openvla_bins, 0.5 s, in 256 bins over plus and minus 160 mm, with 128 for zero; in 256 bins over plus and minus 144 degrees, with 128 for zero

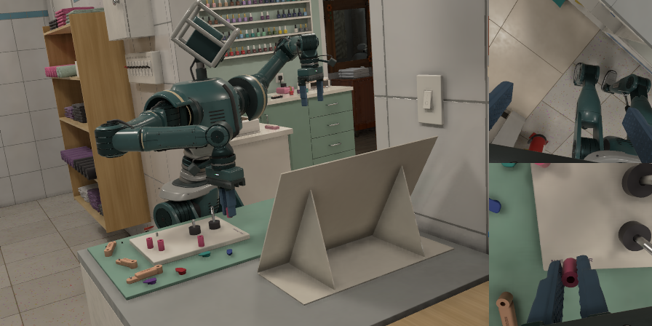R -41 128 1443, 11 97 22, -63 -10 77, 15. L 251 -231 1996, 11 97 22, -58 24 -78, 110. Base. Camera 529, -11 -97 -22

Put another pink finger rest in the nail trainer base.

25 134 126 128 128 128 0 128 128 128 128 128 128 255 128 128 128
